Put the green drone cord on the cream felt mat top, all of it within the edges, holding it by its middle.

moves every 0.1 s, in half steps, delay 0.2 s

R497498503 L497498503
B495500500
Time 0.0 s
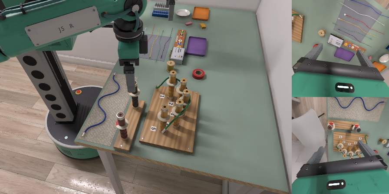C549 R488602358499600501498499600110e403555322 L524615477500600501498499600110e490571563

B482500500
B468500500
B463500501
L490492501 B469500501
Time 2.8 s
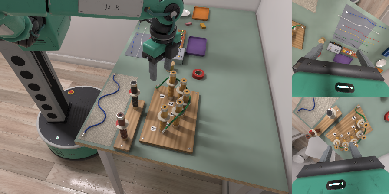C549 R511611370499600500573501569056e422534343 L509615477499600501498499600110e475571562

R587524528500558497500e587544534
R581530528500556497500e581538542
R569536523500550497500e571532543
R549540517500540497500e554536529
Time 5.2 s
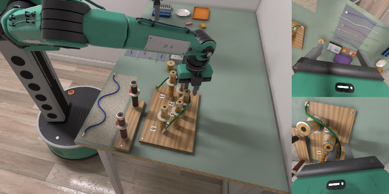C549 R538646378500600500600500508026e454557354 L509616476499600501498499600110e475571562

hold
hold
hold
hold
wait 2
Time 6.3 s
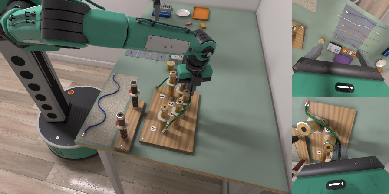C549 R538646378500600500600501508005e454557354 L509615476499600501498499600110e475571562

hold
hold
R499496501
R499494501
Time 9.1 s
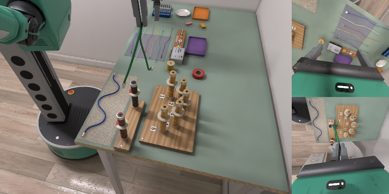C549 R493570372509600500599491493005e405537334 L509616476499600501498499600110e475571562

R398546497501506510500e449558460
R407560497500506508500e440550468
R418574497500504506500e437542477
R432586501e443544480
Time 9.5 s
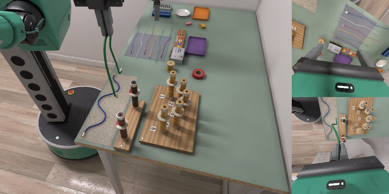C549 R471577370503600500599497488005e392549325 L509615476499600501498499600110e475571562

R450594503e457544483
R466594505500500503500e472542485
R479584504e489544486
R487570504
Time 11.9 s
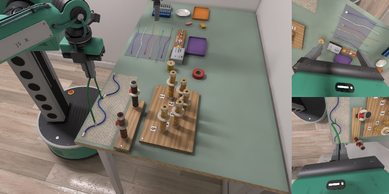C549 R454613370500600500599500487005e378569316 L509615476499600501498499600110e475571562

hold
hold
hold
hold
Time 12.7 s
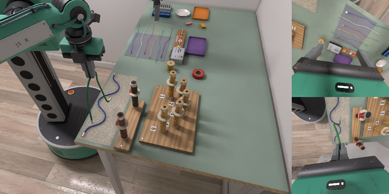C549 R454613370500600500599500487005e378569316 L509615476499600501498499600110e475571562

hold
R496512501
R497528503
R497546511500498500500
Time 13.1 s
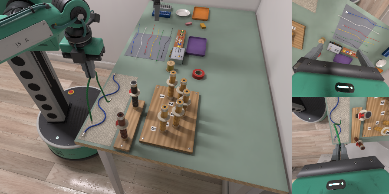C549 R454613370500600500599500487005e378569316 L509615476499600501498499600110e475571562

R499556520500496500500
R502552528501496499500e533544491
R505542534501496499500e540558487
R505536534499496499500e543538493
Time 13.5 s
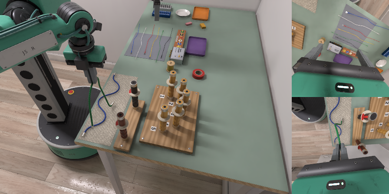C549 R454622372500600500599500488005e380572316 L509615476499600501498499600110e475571562

R505536534499496499500e534484504
R506538541500496500500e533428515
R510536546e543398528
R514542553501498499500e561402536
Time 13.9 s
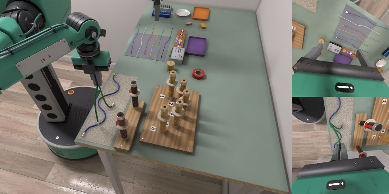C549 R455631379500600500600500491005e388577315 L509616476499600501498499600110e475571562

R518550557501498499500
R522558556501500499500
R525562553501502499500
R527566546501506499500
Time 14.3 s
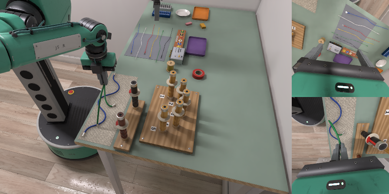C549 R458641389500600500600500492005e400557322 L509615477499600501498499600110e475571562

R527568540501510499500
R527570532501512499500
R528568521501514499500
R524560511501514499500
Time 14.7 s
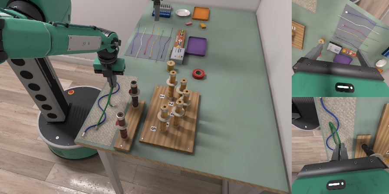C549 R463655399499600500599501488005e422550332 L509616477499600501498499600110e475571562

R520550503500512497500
R514538500500510497500
R510530499499508499500
R506518500
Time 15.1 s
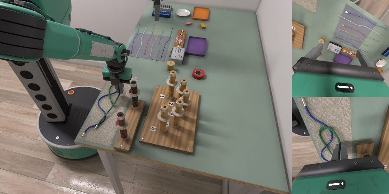C549 R468669402500600500598500479005e435553339 L509616476499600501498499600110e475571562

R503506500500502500500
hold
hold
hold
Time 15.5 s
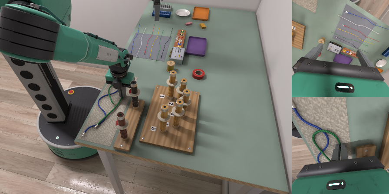C549 R470673401500600500597500475005e439555340 L509616476499600501498499600110e475571562

R497498503500500500531
hold
hold
hold
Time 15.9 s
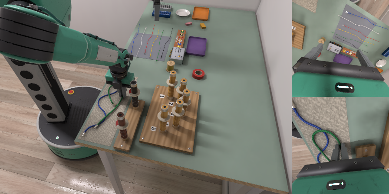C549 R470673401500600500597500475018e439555340 L509615476499600501498499600110e475571562

R499494501
R499482501
R499466501
R499448501e471484489
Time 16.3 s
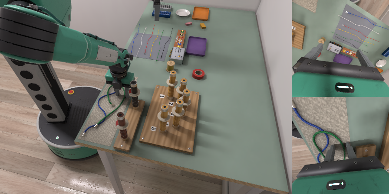C549 R470673401500600500597500475036e439555340 L509616476499600501498499600110e475571562

R497432503e462480486
R496420501
R497416503
R497422503
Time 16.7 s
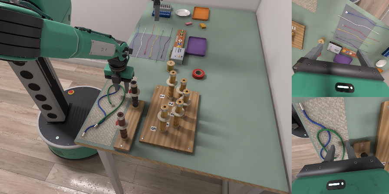C549 R470663401500600501597500475036e432552337 L509616476499600501498499600110e475571562

R499434501
R499452501
R499468501
hold
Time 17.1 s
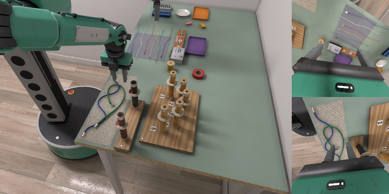C549 R470647401500600501597500475036e423546335 L509615477499600501498499600110e475571562

hold
hold
hold
hold
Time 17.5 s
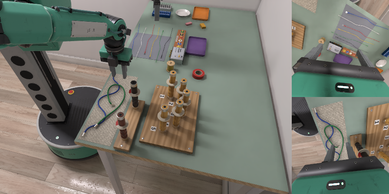C549 R470643401500600501597500475036e421545335 L509616476499600501498499600110e475571562

hold
hold
hold
hold
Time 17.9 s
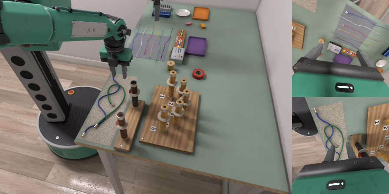C549 R470643401500600501597500475036e421545335 L509615476499600501498499600110e475571562

hold
hold
hold
hold
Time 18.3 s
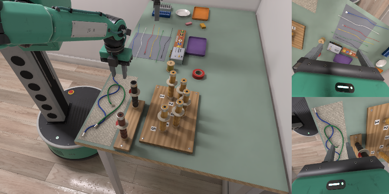C549 R470643401500600501597500475036e421545335 L509615476499600501498499600110e475571562

done
